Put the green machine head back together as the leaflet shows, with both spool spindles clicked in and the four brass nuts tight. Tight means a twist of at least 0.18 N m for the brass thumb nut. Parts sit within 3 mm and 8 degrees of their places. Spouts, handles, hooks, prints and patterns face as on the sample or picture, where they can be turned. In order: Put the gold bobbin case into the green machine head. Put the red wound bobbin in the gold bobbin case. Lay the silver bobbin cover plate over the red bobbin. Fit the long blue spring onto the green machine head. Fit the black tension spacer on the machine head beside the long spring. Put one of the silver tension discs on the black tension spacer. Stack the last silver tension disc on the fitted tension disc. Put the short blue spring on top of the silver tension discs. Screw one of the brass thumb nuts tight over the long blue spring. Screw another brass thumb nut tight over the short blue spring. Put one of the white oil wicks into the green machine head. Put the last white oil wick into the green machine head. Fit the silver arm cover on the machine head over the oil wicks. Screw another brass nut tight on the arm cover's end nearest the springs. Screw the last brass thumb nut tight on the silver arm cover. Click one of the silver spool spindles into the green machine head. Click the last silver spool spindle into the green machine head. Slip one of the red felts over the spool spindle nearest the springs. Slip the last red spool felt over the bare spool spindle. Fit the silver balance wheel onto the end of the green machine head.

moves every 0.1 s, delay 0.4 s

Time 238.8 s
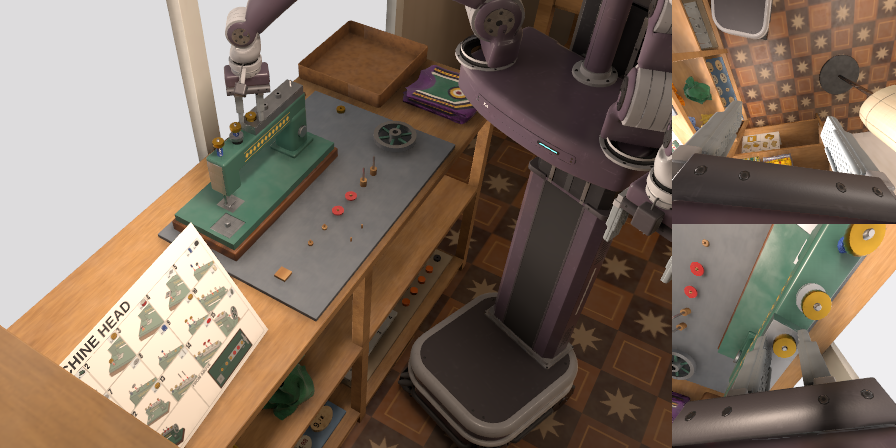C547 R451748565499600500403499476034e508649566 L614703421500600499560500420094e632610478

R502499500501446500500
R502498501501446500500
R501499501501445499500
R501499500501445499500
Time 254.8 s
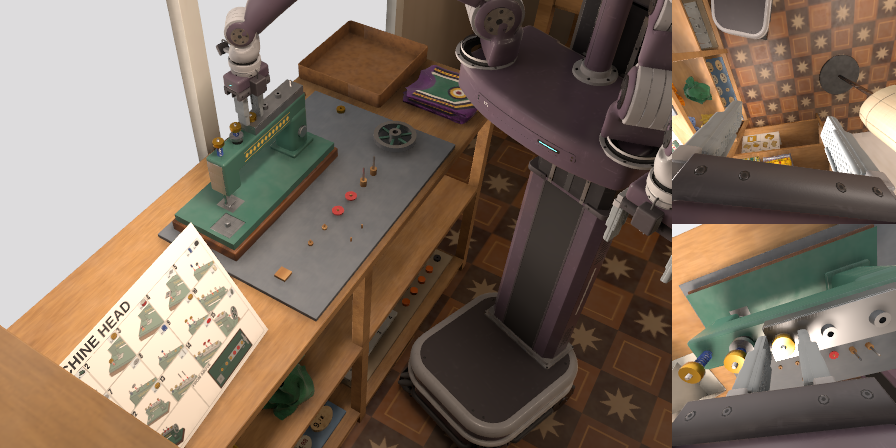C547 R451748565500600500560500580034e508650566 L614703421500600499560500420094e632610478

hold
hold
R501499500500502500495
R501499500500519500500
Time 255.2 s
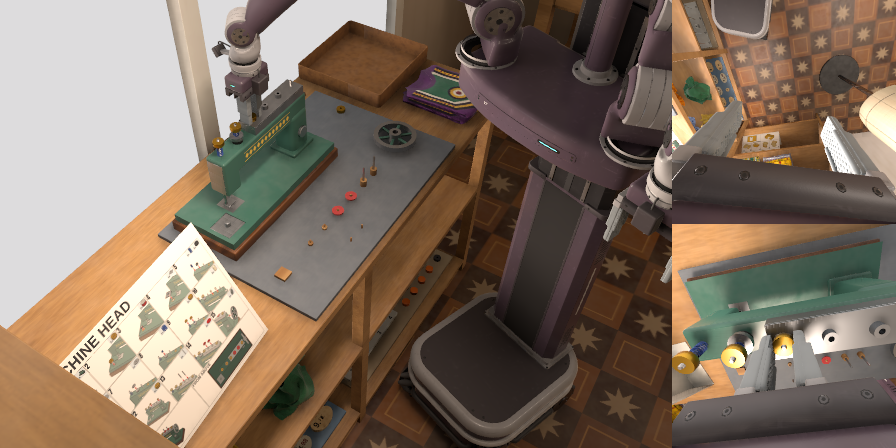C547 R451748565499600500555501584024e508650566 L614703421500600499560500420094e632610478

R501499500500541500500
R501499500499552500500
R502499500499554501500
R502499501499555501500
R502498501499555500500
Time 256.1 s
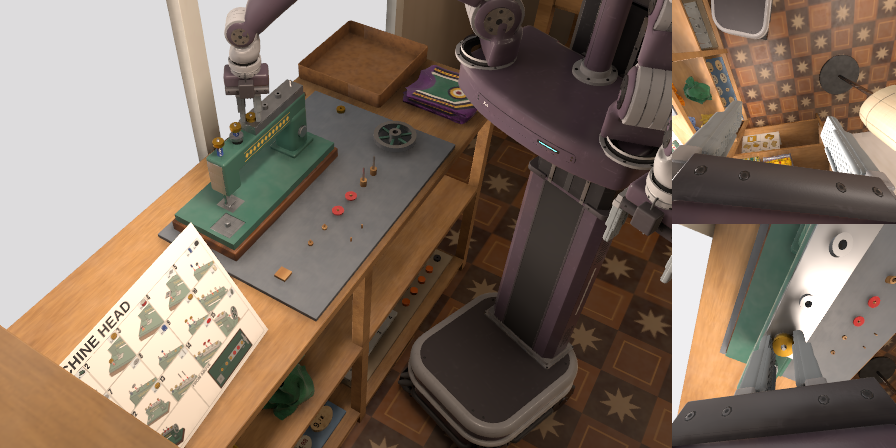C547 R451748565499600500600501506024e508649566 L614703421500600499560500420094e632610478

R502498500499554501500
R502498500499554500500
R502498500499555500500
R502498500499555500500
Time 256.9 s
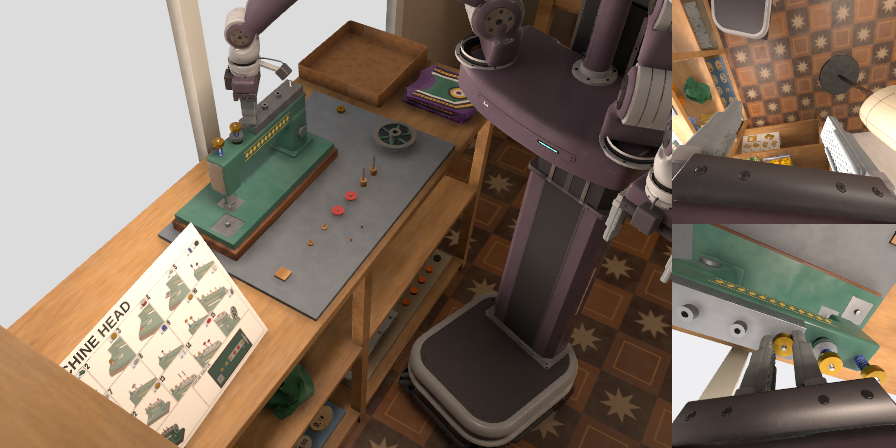C547 R451748565500600501485501401024e508650565 L614703421500600499560500420094e632610478

R502498500499555501500
R502498500499555501500
R502498500499555501500
R502498500499555501500
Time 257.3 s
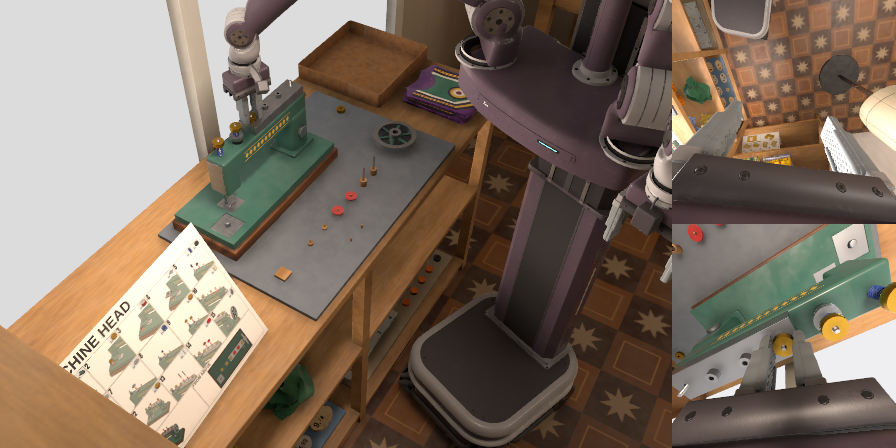C547 R451748565500600500416500445024e508650566 L614703421500600499560500420094e632610478

R502498500499555501500
R502498500499555501500
R502498500499554501500
R502498500499553501500
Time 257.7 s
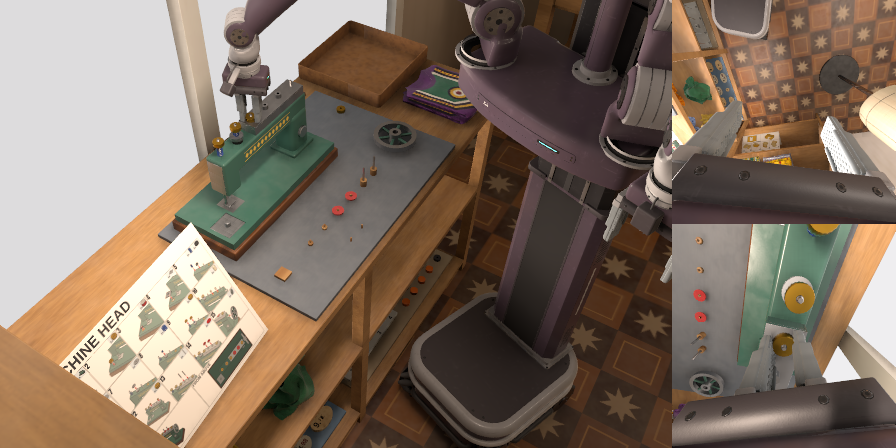C547 R451748565500600500403500526024e508650566 L614703421500600499560500420094e632610478

R501498500499536500500
R501498500500514500500
hold
hold
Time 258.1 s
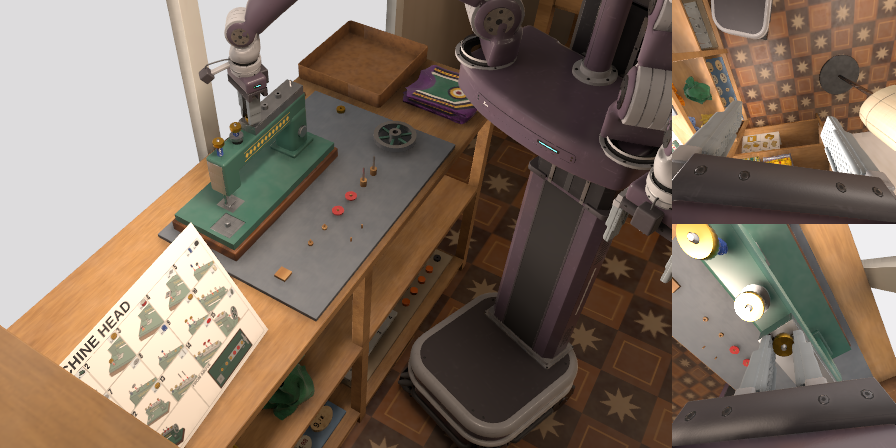C547 R451748565499600500454500589024e508650566 L614703421500600499560500420094e632610478

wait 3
R501497500
hold
hold
R501497500500500500510
hold
hold
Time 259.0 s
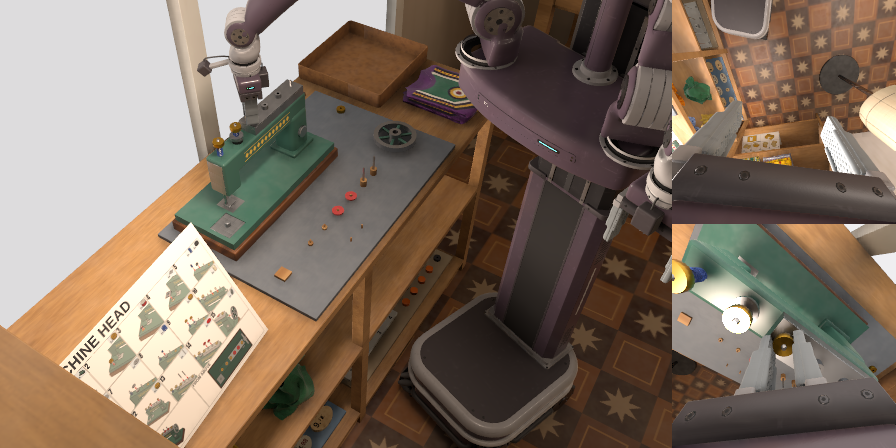C547 R451748565500600500474500597024e508650566 L614703421500600499560500420094e632610478

hold
R501500500500492500500
R501500500500470500500
R502499500501452500500
R502499500501446500500
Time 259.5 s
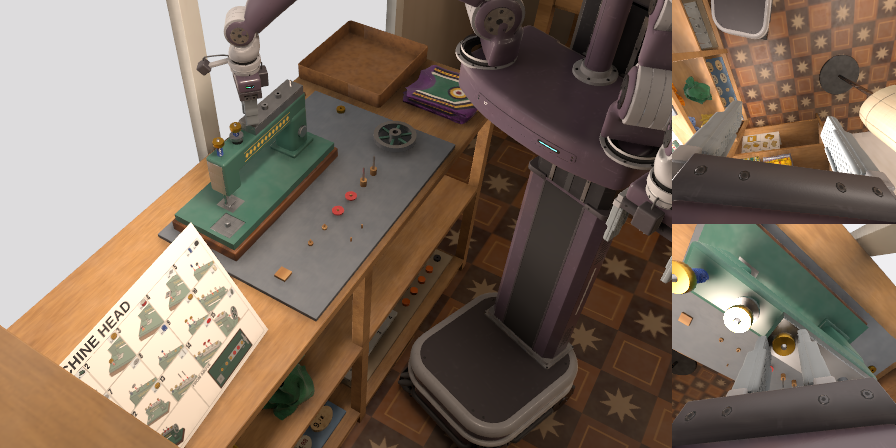C547 R451747565500600500474500597034e508650566 L614703421500600499560500420094e632610478

R502499500501446500500
R501498500500445500500
R501498500500445500500
R501499501501445500500
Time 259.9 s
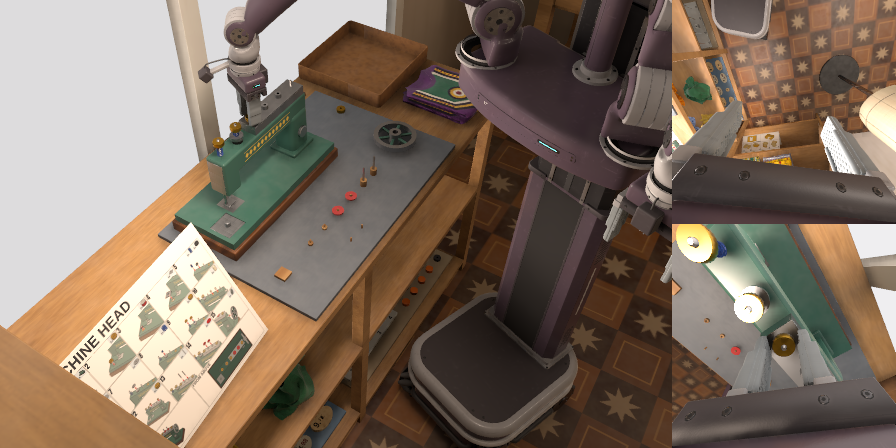C547 R451748565500600500438500578034e508650566 L614703421500600499560500420094e632610478

R501499500501445500500
R501499500501445500500
R501499500501445500500
R501499500501446499500
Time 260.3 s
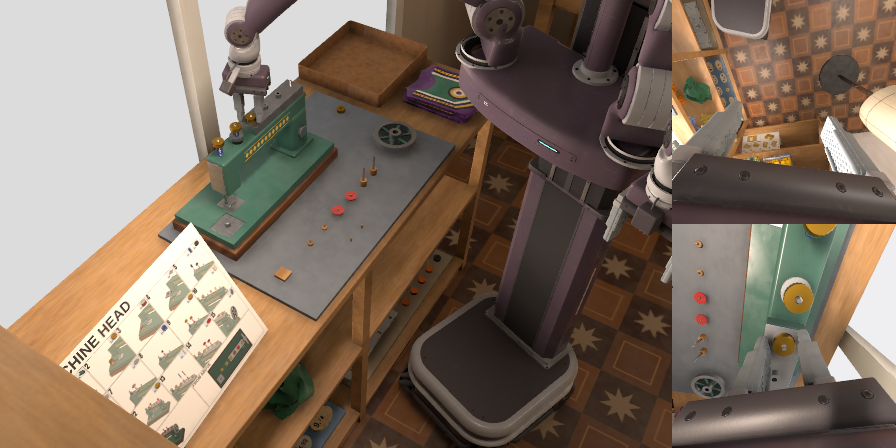C547 R451748565499600500400499507034e508650566 L614703421500600499560500420094e632610478

R501498500501446499500
R502499500501445500500
R502499501501445500500
R502499501501445500500
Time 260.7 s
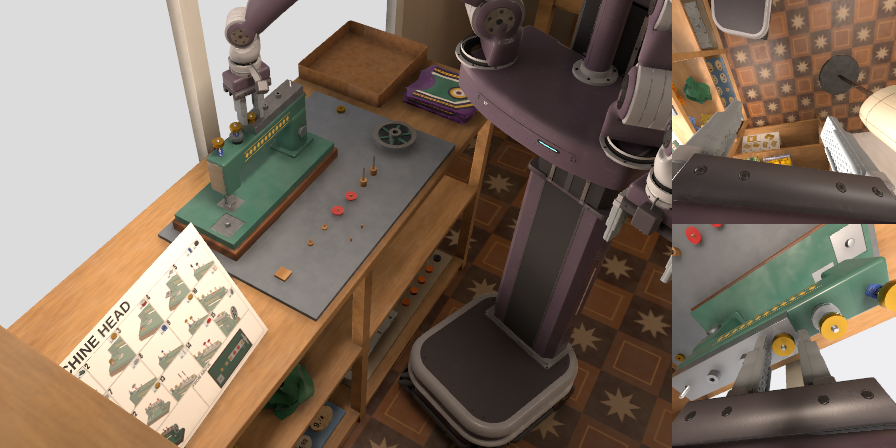C547 R451748565499600500422499438034e508650566 L614703421500600499560500420094e632610478

R501498500501445500500
R501499500501445499500
R501499500501446499500
R501499500500446500500
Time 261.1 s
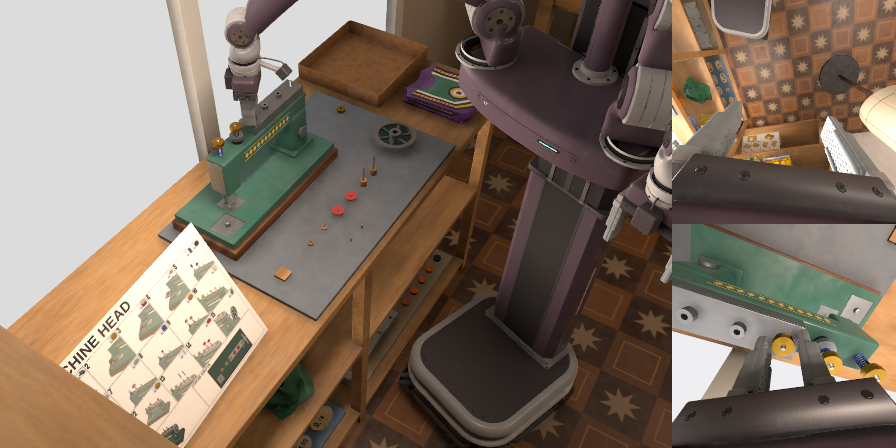C547 R451748565499600500493500400034e508650566 L614703421500600499560500420094e632610478

R501499500500445500500
R502499500501445500500
R502498500501445500500
R501498500501445500500
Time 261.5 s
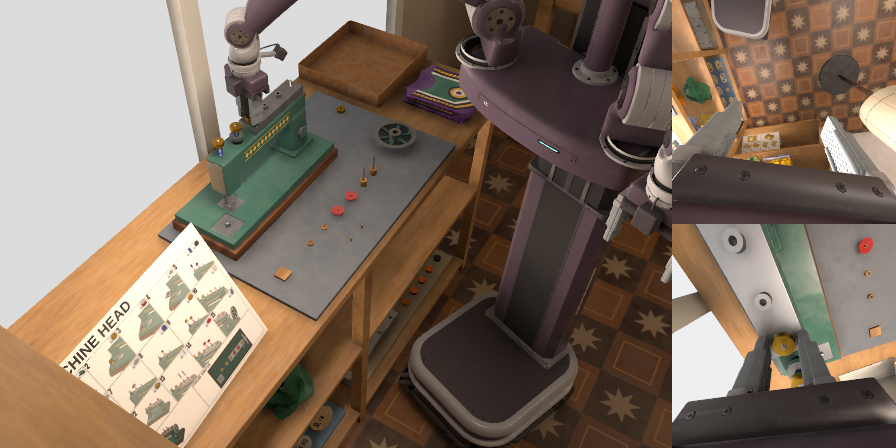C547 R451748565500600500577500436034e508650566 L614703421500600499560500420094e632610478

R501499500501446500500
R501499500501446500500
R501499501500454500500
R501499501500475500500
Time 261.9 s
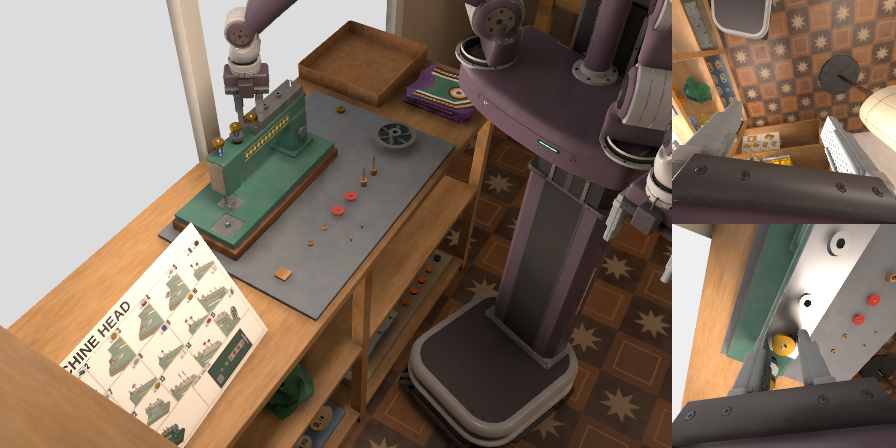C547 R451748565500600500599500515034e508650566 L614703421500600499560500420094e632610478

hold
hold
R502499500500500500477
hold
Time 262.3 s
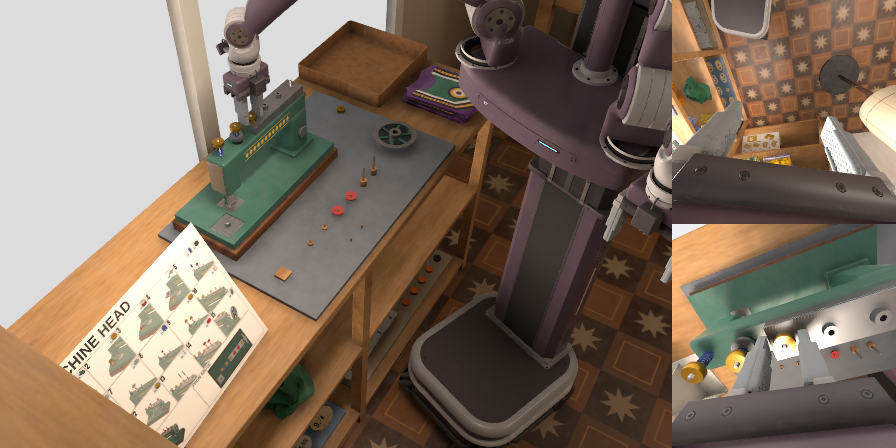C547 R451748565500600500566500575034e508650566 L614703421500600499560500420094e632610478

R501498500
hold
R501498500500509501495
R501498500500530501500
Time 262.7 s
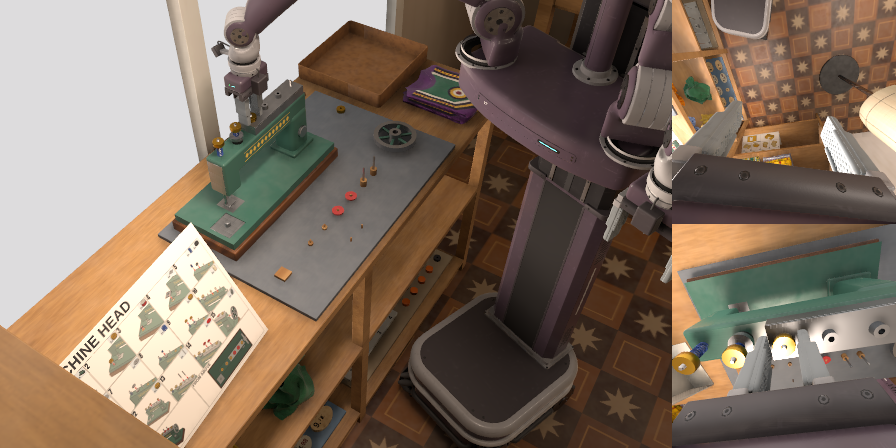C547 R451748565500600500555500584024e508650566 L614703421500600499560500420094e632610478

R501498500499548500500
R501498500499554500500
R501498500499554501500
R501498500499555501500
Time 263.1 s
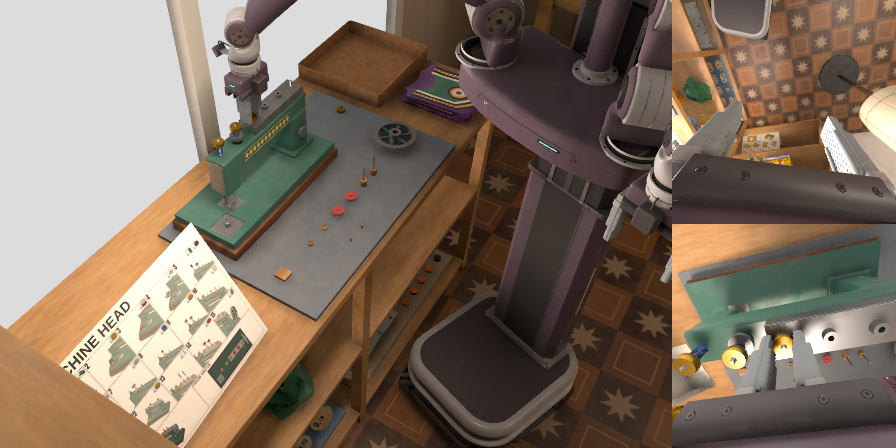C547 R451748565500600500559500581023e508650566 L614703421500600499560500420094e632610478

R501498500499555501500
R501498500499555501500
R501498500499554501500
R501498500499554501500
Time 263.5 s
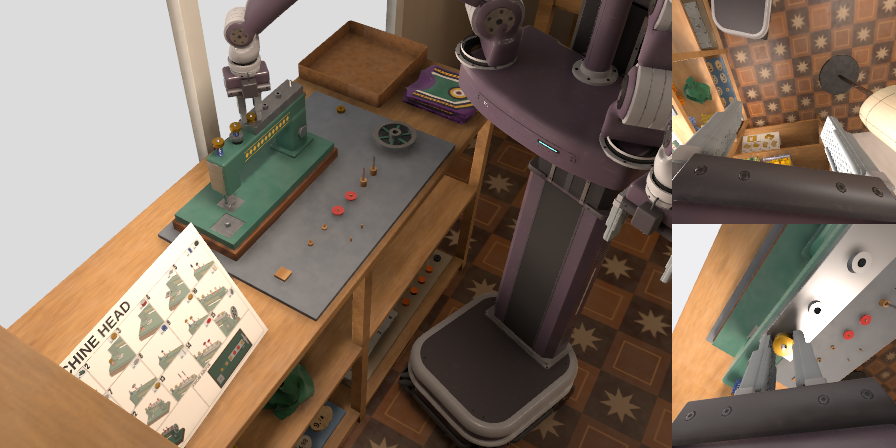C547 R451748565500600500599500517024e508650566 L614703421500600499560500420094e632610478

R501498500499555501500
R501498500499555500500
R501498500499555500500
R501498500499554501500
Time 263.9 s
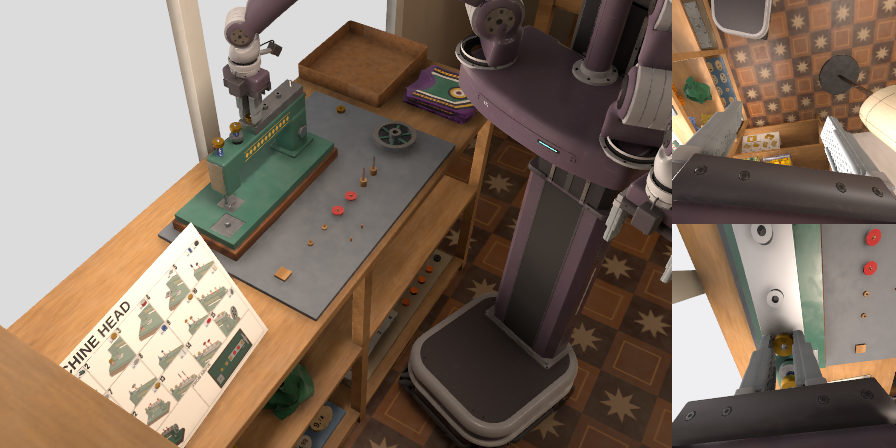C547 R451748565500600500584500446024e508650566 L614703421500600499560500420094e632610478

R501498500499554501500
R501498500499555501500
R501498500499555501500
R501498500499555501500
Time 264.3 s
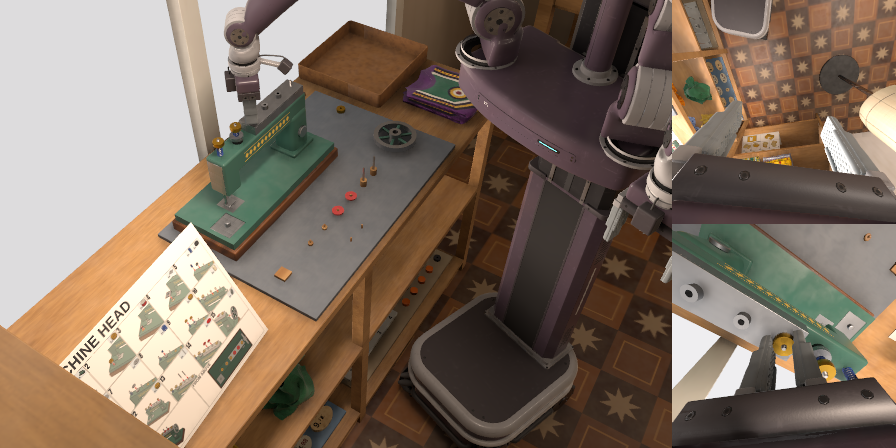C547 R451748565500600501506501400024e508650566 L614703421500600499560500420094e632610478

R501498500499555502500
R501498500499555502500
R501498500499554501500
R501498500499554501500
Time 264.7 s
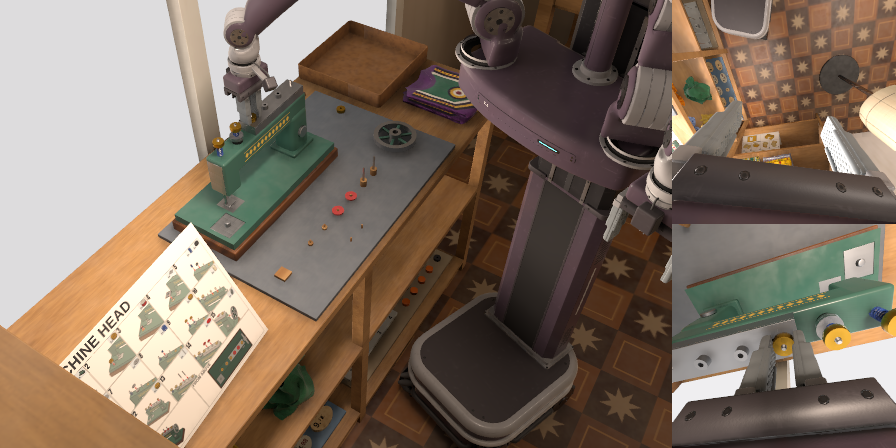C547 R451748565500600501430501428024e508650565 L614703421500600499560500420094e632610478

R501498500499555501500
R501498500499555501500
R501498500499546501500
R501498500500525501500
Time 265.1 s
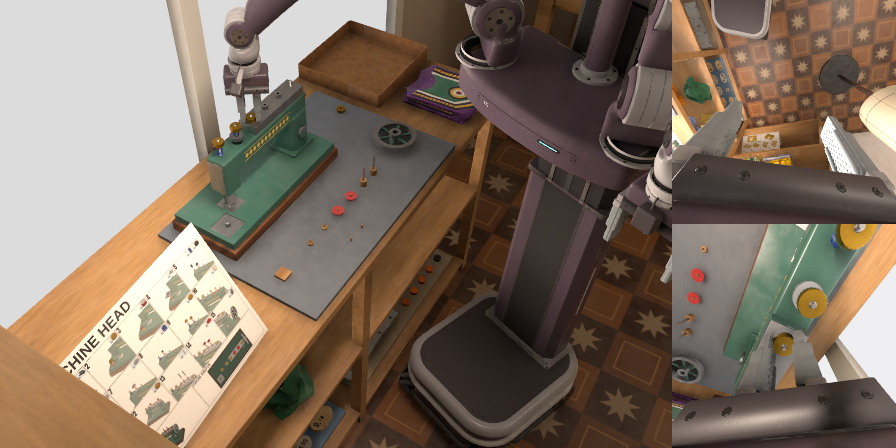C547 R451748565500600500400500503024e508650565 L614703421500600499560500420094e632610478

hold
hold
R501498500500500500512
R501497500
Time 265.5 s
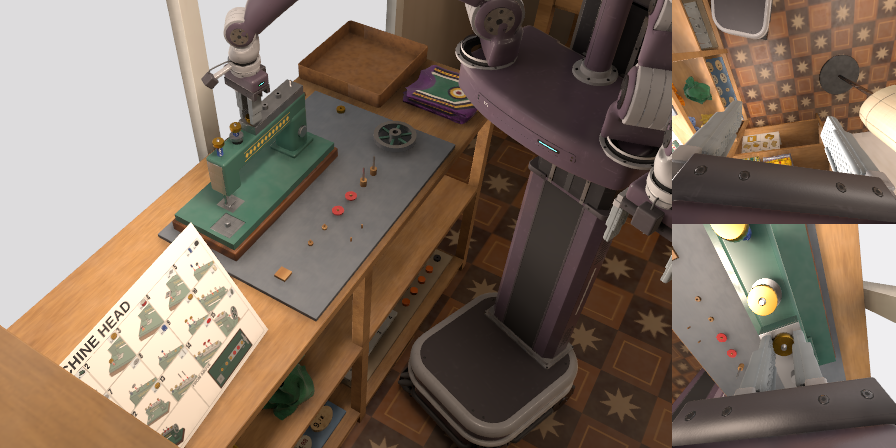C547 R451748565500600500426500568024e508650566 L614703421500600499560500420094e632610478

R502494500
R502490500
R503486503500498500500
R506484507500497500504
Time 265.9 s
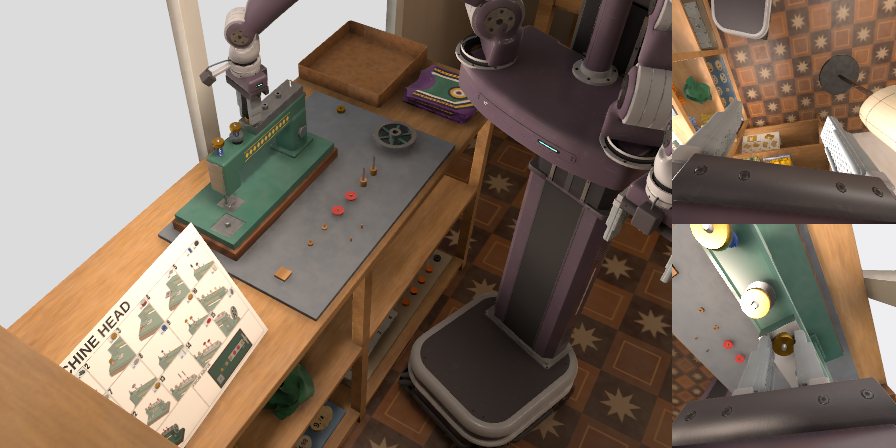C547 R451748565500600500436500576036e508650566 L614703421500600499560500420094e632610478

R510489513500494500500
R515496520500490500500
R519498528500487500500
R522498534500485500500
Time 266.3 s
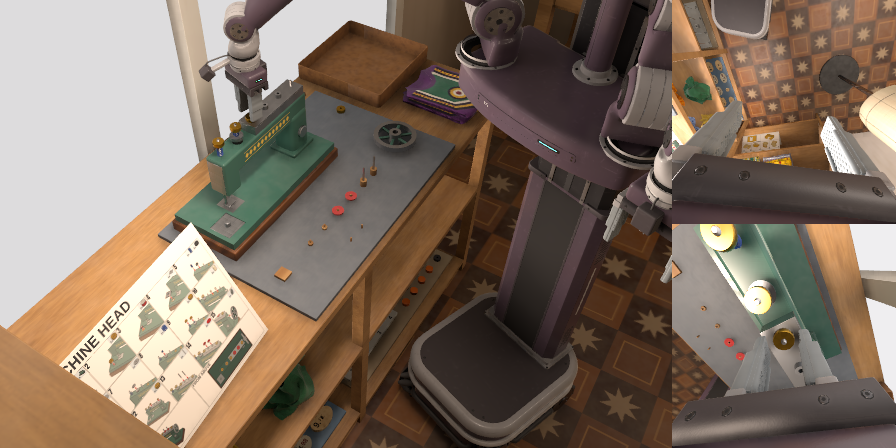C547 R451745565500600500435500576036e509648566 L614703421500600499560500420094e632610478

R525499537500483499500
R526499538501482499500
R525499538501482500500
R526500538500482500500
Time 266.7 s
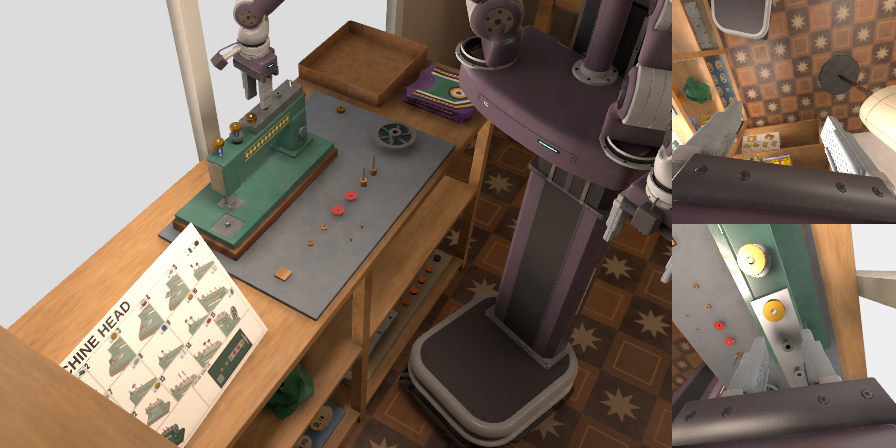C547 R457741574499600500425499566040e513642571 L614703421500600500560500420094e632610478

R525502537500482499500
R524506535501482499500
R522510534501482499500
R521514532501482500500
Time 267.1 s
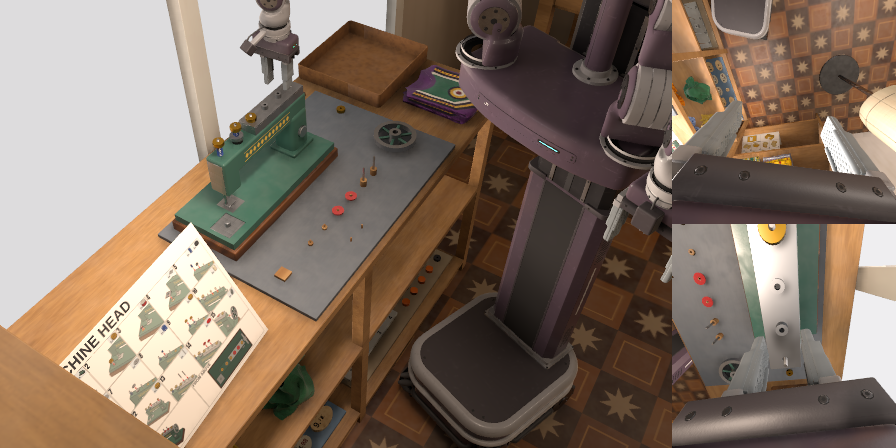C547 R468741590499600500410499544040e519637580 L614703421500600499560500420094e632610478

R520519530501482500500
R519523528501482500500
R517528525501482499500
R516531524501482500500
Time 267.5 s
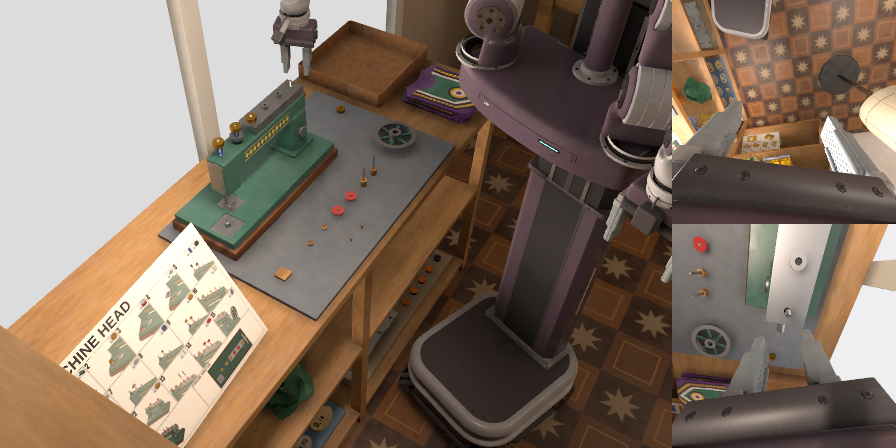C547 R478744606500600499401500517040e523636589 L615703421500600499560500420094e632610478

R515534524501482500500
R515535523501482500500
R515535522500482500500
R515535522501482500500
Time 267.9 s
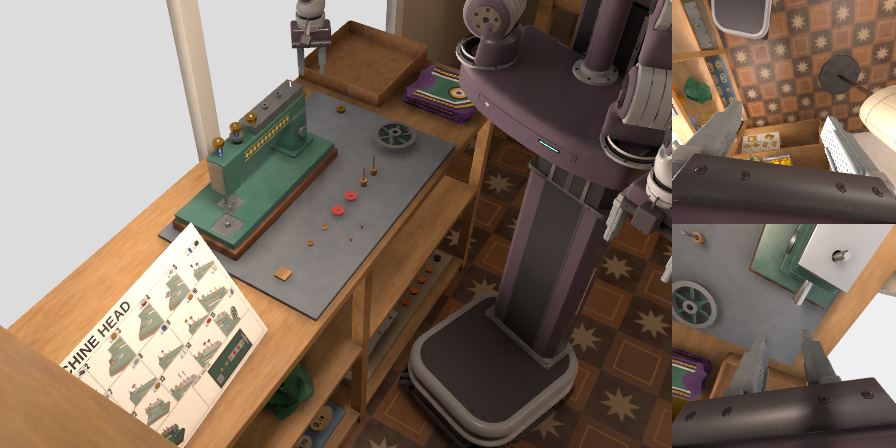C547 R486754618500600499401500490040e524642598 L615703421500600499560500420094e632610478

R515536523501482500500
R515536523501482500500
R515534522501483501500e501529521 Le500501500
R514532520501484501500
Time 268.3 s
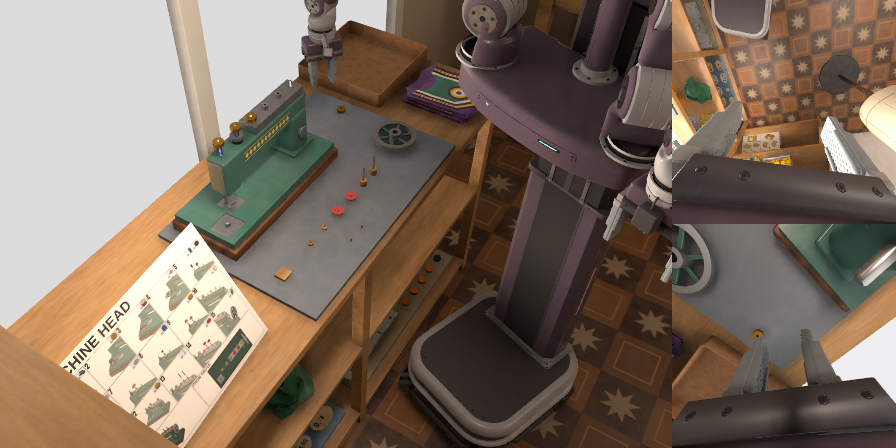C547 R493770629500600499407499463040e523654607 L614703421500600499560500420094e632610478

R512527517501486500500
R509521514501489500500
R506514509501492500500
R504508504501495500500
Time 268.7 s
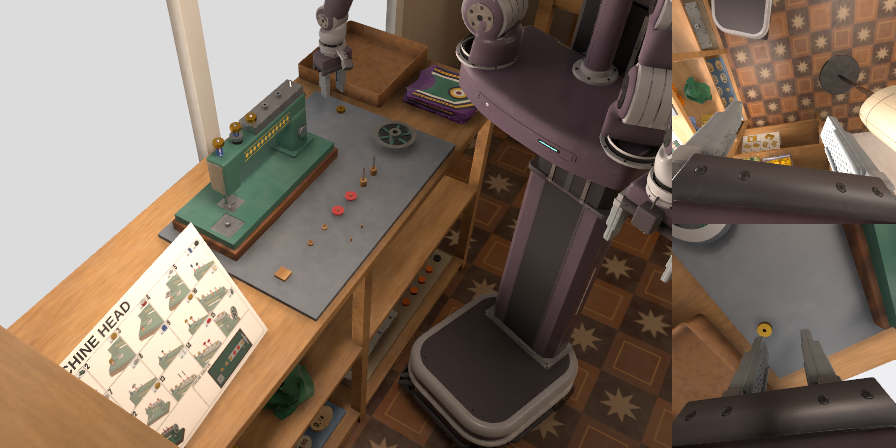C547 R499786639500600499421499439040e524667616 L614703421500600500560500420094e632610478

R502503502
hold
hold
hold
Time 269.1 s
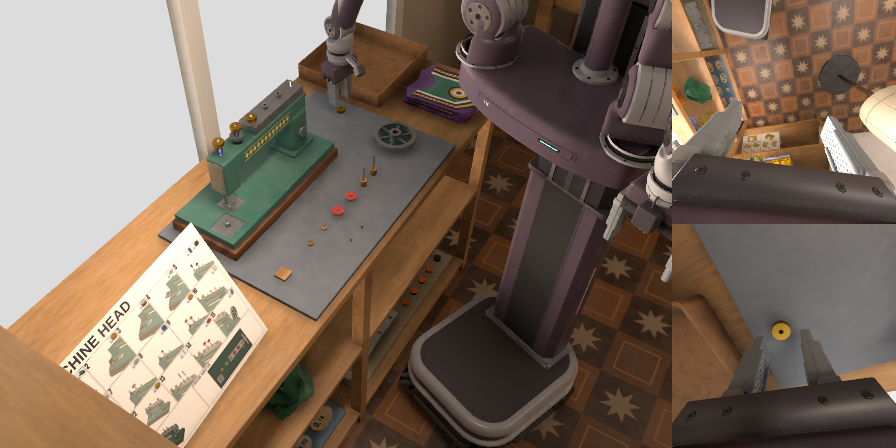C547 R503796645500600499433499426040e527677621 L615703422500600499560500420094e632610478

hold
hold
R500500498
hold
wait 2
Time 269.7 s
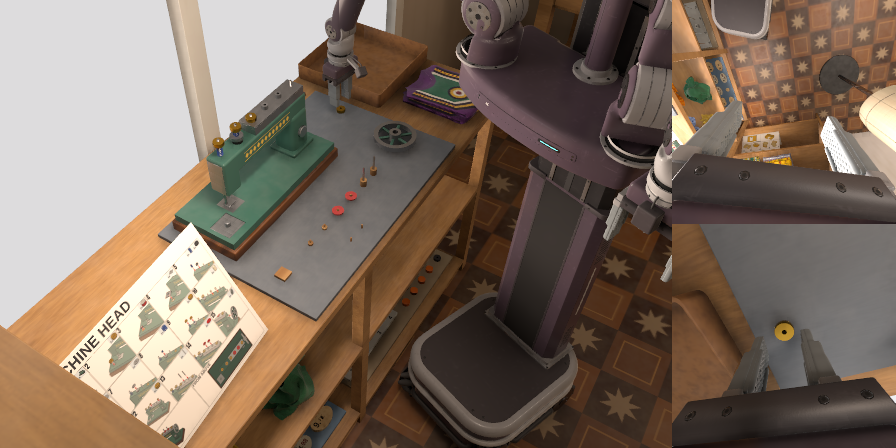C547 R504797646500600500434500425040e527678622 L614703422500600499560500420094e632610478

R501503499 Le501506503
R502507499
R502512499
R501515499
R501514499
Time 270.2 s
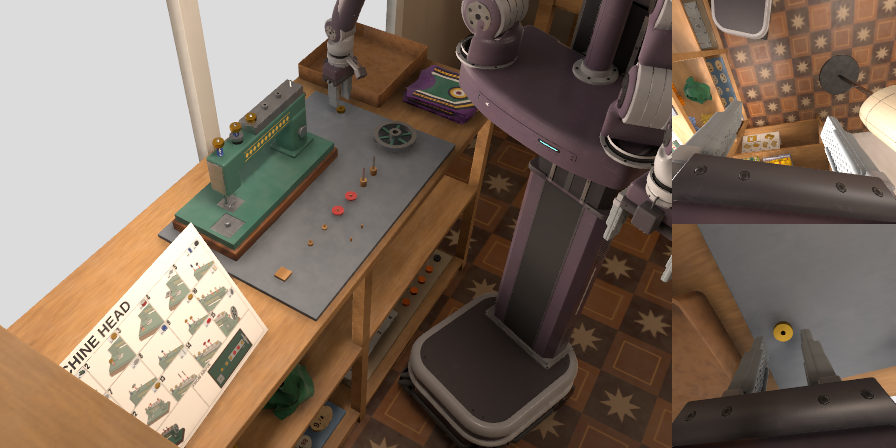C547 R503797645500600500434500425040e527679621 L614703422500600499560500420094e632610478

R501508499
R501503499
hold
hold
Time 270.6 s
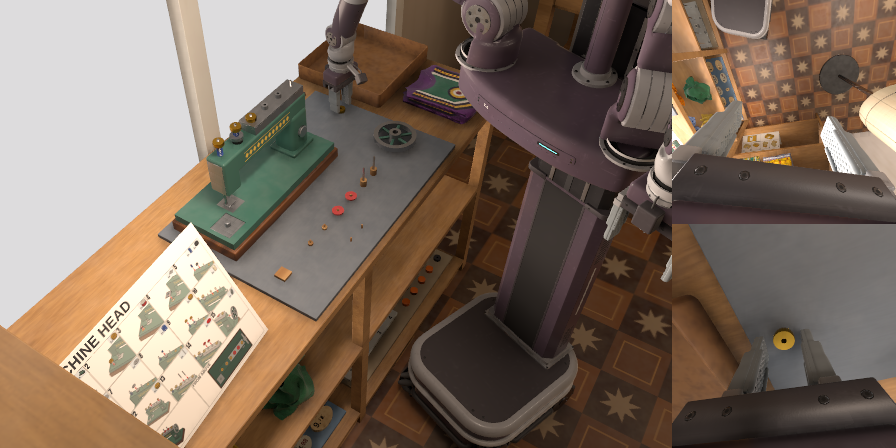C547 R504803645500600499434500425040e527684621 L615703422500600499560499420094e632612479

R501499500500500500460
hold
hold
R500499499
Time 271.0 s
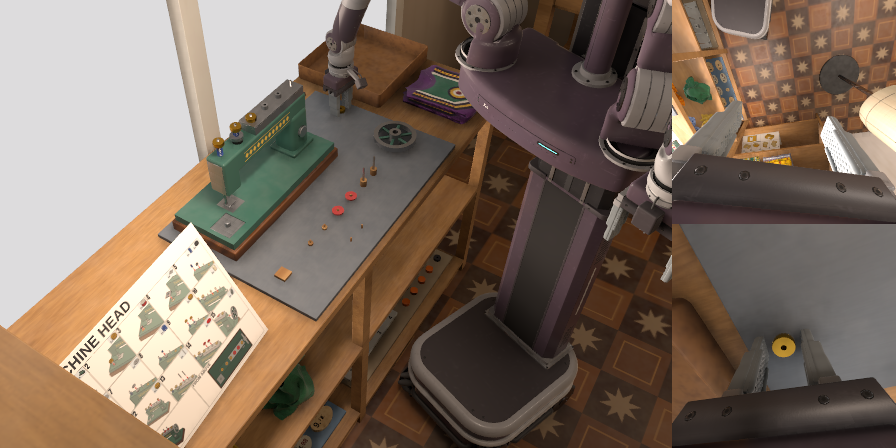C547 R504805645500600500434500425040e527686621 L615703421500600499560500420094e632612479

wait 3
R501495499
R500489499
R499483496500497500500
R497479493500493500500
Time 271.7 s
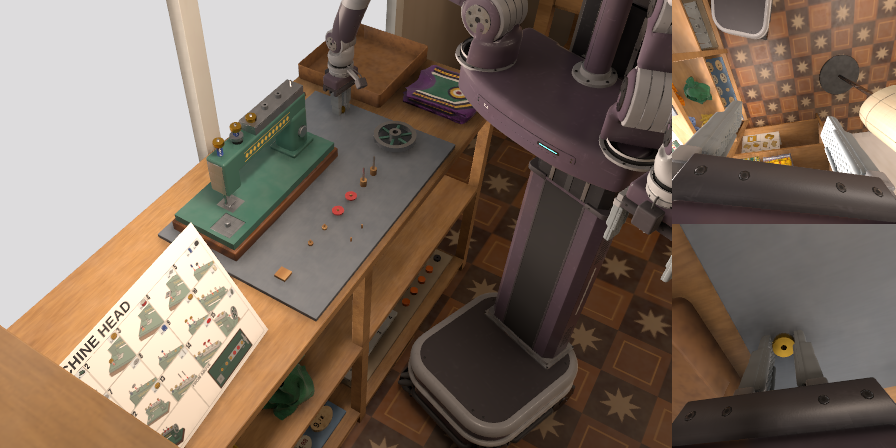C547 R504805645500600500434500425025e527686621 L615703422500600499560500420094e632612479

R495476489500488500500
R492473485500485500500
R491472484500483500500
R491472483500482499500
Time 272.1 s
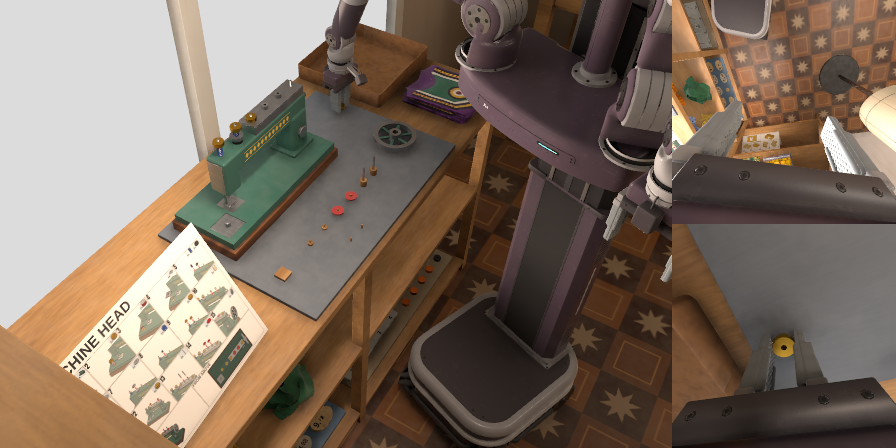C547 R503801645500600500435500424025e526682621 L614703422500600499560499420094e632612479

R490472483500482499500
R490471483500482500500
R491471483499483500500
R491471483499483500500
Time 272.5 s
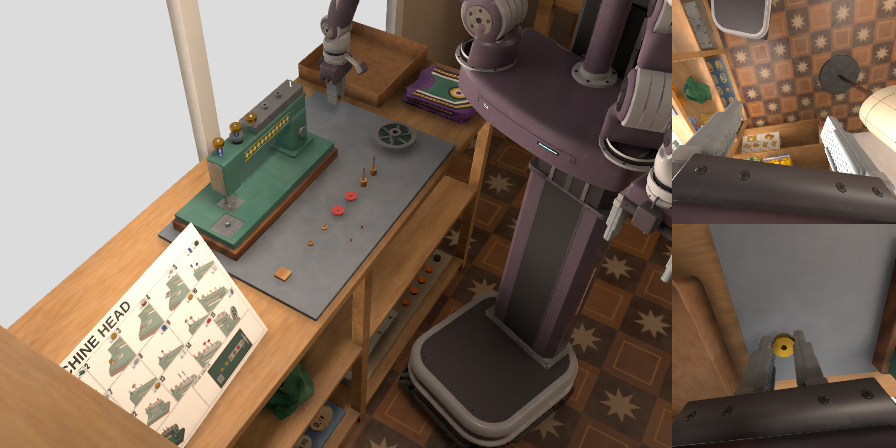C547 R500790639499600500453500412025e524671617 L615703421500600499560499420094e632612479

R491471484500482500500
R491472484500482500500
R491472483500482500500
R491471483500483500500
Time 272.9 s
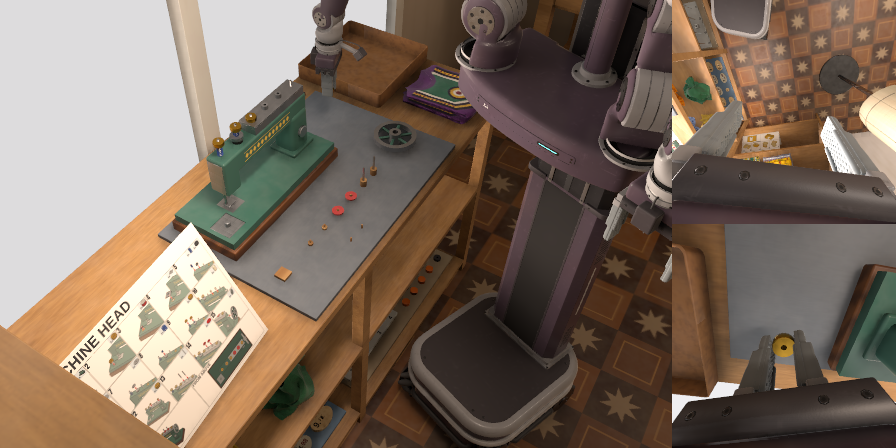C547 R495778632500600500478500402025e523659611 L614703422500600499560499420094e632612479

R491471483500483499500
R491472484500483499500
R491472484500482500500
R491472484499482500500
